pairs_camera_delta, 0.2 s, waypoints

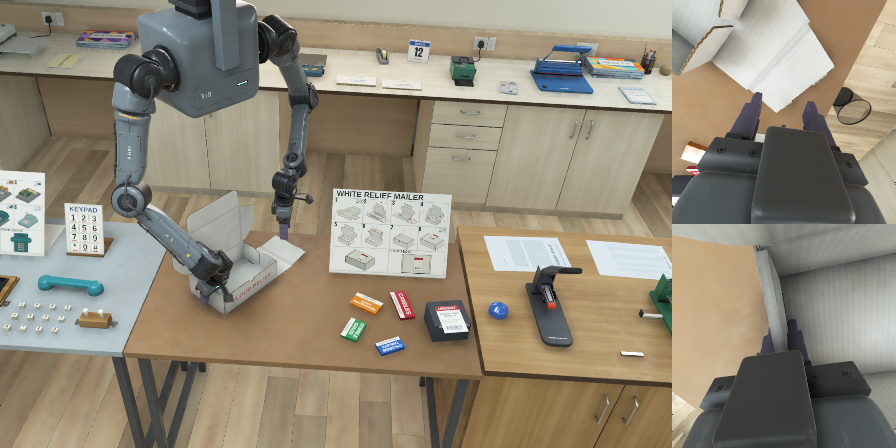R -432 247 2028, -33 60 73, 62 -45 65, 14. L -185 24 2207, -4 81 59, 6 -59 81, 60. Base. Camera 1442, 4 -80 -59

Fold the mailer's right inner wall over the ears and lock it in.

R: position x=-2 y=+2 z=+4 rotation rx=+1.3 ry=-0.8 rz=+1.4 grip=-2 | L: position x=+33 y=-5 z=+49 rotation rx=-0.1 ry=+17.1 rz=+12.6 grip=+1 | base forward=+0 left=+0 turn_left=+0.0
